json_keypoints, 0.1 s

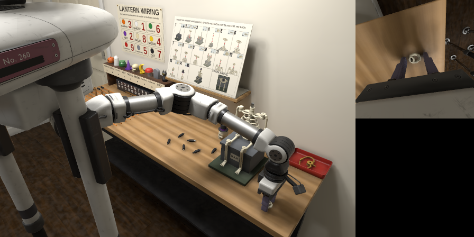R 427 -571 813, 0 -1 -100, -92 39 0, 43. Base. Camera -223 -500 1482, 81 31 -50, 35 -94 -2
{"arm": {"points": [427.2, -570.7, 932.9, 456.2, -583.5, 812.9, 398.0, -559.2, 812.8]}, "base": [0.0, 0.0, 0.000]}

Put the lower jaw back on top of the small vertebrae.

{"arm": {"points": [427.2, -570.9, 933.1, 447.8, -580.2, 813.2, 406.2, -562.8, 813.1]}, "base": [-0.1, -0.1, 0.000]}
